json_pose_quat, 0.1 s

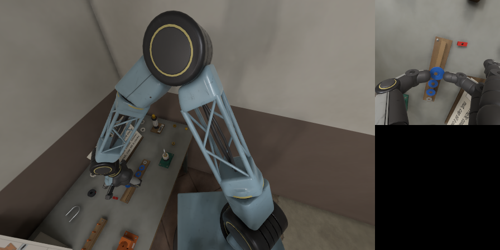R 264 498 69, 1 0 -100, 19 98 0, 25, tips 0 -26 158, 30 109 169, 0 22 159, -30 109 168. Base. Camera 17 201 820, 64 -3 -76, -4 -100 0
{"arm": {"position": [0.264, 0.498, 0.069], "rotation": [0.002, 0.094, 0.996, 0.002], "gripper": 0.025, "thumb": [0.000, -0.026, 0.158], "index": [0.030, 0.109, 0.169], "middle": [0.000, 0.022, 0.159], "ring": [-0.030, 0.109, 0.168]}, "base": [0.000, 0.000, 0.000]}

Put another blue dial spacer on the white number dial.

{"arm": {"position": [0.287, 0.471, 0.123], "rotation": [-0.002, 0.144, 0.990, 0.001], "gripper": 0.010, "thumb": [0.000, -0.022, 0.156], "index": [0.030, 0.101, 0.174], "middle": [0.000, 0.015, 0.157], "ring": [-0.030, 0.102, 0.173]}}
